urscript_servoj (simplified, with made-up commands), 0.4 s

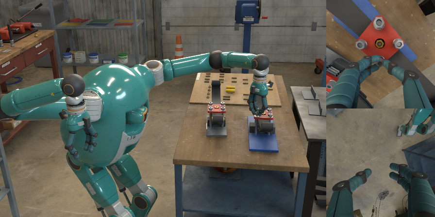R joints 115 136 -63 122 121 -108 -71, 267 -460 233, 0 0 -100, 0 100 0, 40, tips 0 -29 145, 12 28 146, -12 28 146. L joints 107 71 -62 77 -87 102 5, 592 320 130, 0 0 -100, 90 -44 0, 6, tips 0 13 145, 12 -9 146, -12 -10 146. Torso joints 383. Base. Camera 1116 -1247 886, -50 76 -41, 84 54 -4
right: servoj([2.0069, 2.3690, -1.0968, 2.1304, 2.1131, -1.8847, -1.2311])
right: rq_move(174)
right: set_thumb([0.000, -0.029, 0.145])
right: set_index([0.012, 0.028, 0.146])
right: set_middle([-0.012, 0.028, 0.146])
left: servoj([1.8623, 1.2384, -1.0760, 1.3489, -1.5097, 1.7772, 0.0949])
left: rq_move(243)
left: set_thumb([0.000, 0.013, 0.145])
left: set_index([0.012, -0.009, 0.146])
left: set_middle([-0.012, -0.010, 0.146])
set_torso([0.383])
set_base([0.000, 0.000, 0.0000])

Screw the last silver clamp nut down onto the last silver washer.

right: servoj([2.0077, 2.3705, -1.0967, 2.1305, 2.1134, -1.8849, -1.2321])
right: rq_move(173)
right: set_middle([-0.012, 0.027, 0.146])
left: servoj([1.8461, 1.2364, -1.0495, 1.3582, -1.5161, 1.7900, -0.7569])
left: rq_move(255)
left: set_thumb([0.000, 0.000, 0.140])
left: set_index([0.012, -0.001, 0.143])
left: set_middle([-0.012, -0.002, 0.143])
set_base([0.000, 0.000, 0.0001])
